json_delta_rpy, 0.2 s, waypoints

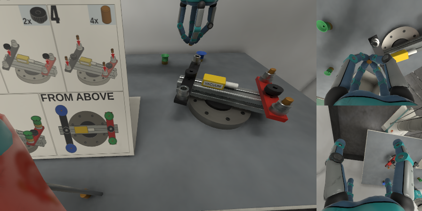R 492 -309 360, 0 0 -100, 0 100 0, 126, tips 0 -73 123, 72 0 123, 0 72 123, -72 0 123. L 501 171 153, 0 0 -100, 52 -85 0, 7, tips 0 10 122, 10 0 122, 0 -10 122, -10 0 122. Base. Head 34 46. Camera 143 45 257, 58 39 -72, 56 -83 0

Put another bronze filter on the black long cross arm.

{"right": {"position": {"x": -0.1, "y": 0.0, "z": -0.2}, "ring": {"ring_x": 0.1, "ring_y": 0.0, "ring_z": 0.0}}, "left": {"position": {"x": 8.7, "y": -16.7, "z": -13.5}, "rotation": {"roll": -0.1, "pitch": -0.3, "yaw": 0.0}, "grip": 0.00, "thumb": {"thumb_x": 0.0, "thumb_y": -7.1, "thumb_z": -3.8}, "index": {"index_x": -11.0, "index_y": 1.0, "index_z": -6.0}, "middle": {"middle_x": 0.0, "middle_y": 10.5, "middle_z": -5.5}, "ring": {"ring_x": 10.0, "ring_y": 1.0, "ring_z": -6.0}}, "head": {"pan": -0.1, "tilt": 0.0}}
